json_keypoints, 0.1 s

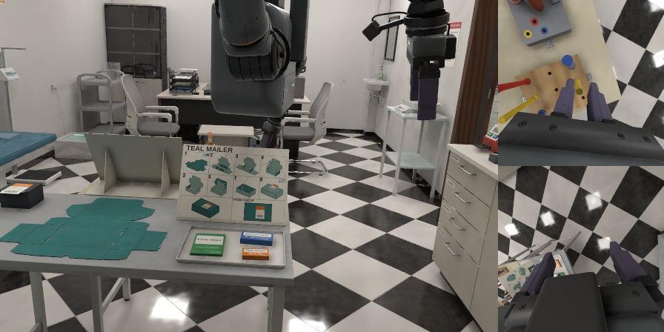R 374 -359 581, 12 19 -97, 2 -98 -19, 94. L -130 881 176, -32 12 -94, 35 94 0, 25. Base. Camera 240 -1185 681, -20 94 -28, 97 22 4
{"right": {"points": [359.5, -381.5, 697.7, 373.2, -302.6, 591.7, 375.5, -414.5, 570.0]}, "left": {"points": [-91.7, 866.7, 289.3, -122.3, 902.1, 176.5, -137.8, 860.3, 176.4]}, "base": [0.0, 0.0, 0.000]}

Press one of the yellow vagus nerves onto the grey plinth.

{"right": {"points": [359.4, -381.8, 697.9, 373.2, -302.9, 591.8, 375.4, -414.8, 570.2]}, "left": {"points": [-90.6, 866.1, 269.2, -121.1, 901.6, 156.5, -136.6, 859.8, 156.4]}, "base": [-0.1, 0.1, 0.000]}
